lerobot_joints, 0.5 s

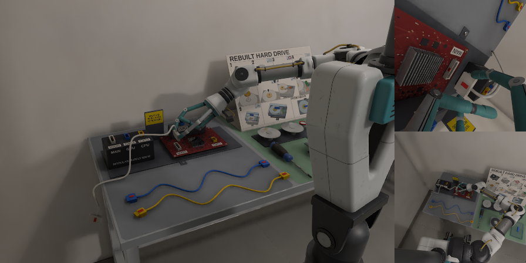R joints 77 44 -90 99 114 -34 -47, 629 20 66, 14 81 -57, 9 56 82, 61, tips 0 53 154, 25 14 201, -25 14 201. Torso joints 329. Base. Camera -228 540 607, 73 -50 -47, -57 -82 1
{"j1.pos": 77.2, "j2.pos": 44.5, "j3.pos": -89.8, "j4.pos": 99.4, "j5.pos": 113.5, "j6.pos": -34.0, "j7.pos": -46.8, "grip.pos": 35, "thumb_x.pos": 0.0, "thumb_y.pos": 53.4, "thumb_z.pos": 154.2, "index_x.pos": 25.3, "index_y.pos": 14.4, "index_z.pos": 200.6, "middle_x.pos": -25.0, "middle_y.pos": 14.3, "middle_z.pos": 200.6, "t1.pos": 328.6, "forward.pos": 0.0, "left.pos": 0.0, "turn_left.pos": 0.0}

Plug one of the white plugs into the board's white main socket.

{"j1.pos": 85.5, "j2.pos": 48.0, "j3.pos": -94.3, "j4.pos": 108.0, "j5.pos": 107.8, "j6.pos": -36.3, "j7.pos": -33.4, "grip.pos": 26, "thumb_x.pos": 0.0, "thumb_y.pos": 53.5, "thumb_z.pos": 154.1, "index_x.pos": 6.5, "index_y.pos": 12.8, "index_z.pos": 196.4, "middle_x.pos": -6.3, "middle_y.pos": 12.8, "middle_z.pos": 196.4, "t1.pos": 328.4, "forward.pos": -0.1, "left.pos": -0.1, "turn_left.pos": 0.0}
